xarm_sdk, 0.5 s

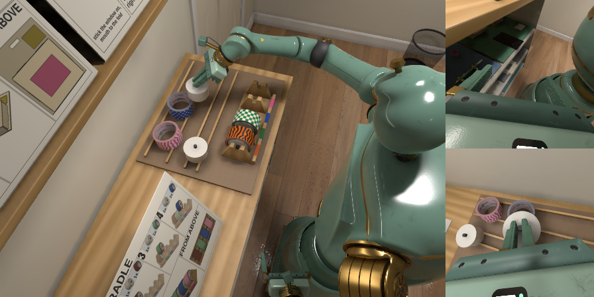R 662 -246 1015, 61 34 -72, 47 -88 -1, 10. L 217 160 796, 35 -81 -47, -93 -37 -4, 110. Camera 306 414 1823, 19 -47 -86, -94 -35 -1
right.set_servo_cartesian([662.2, -246.1, 1014.9, -179.0, -44.2, 27.4])
right.set_gripper_position(80)
left.set_servo_cartesian([217.3, 159.7, 796.1, -174.8, -61.7, -72.9])
left.set_gripper_position(850)

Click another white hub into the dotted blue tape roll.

right.set_servo_cartesian([725.8, -213.4, 1000.7, -179.3, -44.3, 27.5])
right.set_gripper_position(3)
left.set_servo_cartesian([217.6, 159.8, 796.0, -174.8, -61.7, -72.9])
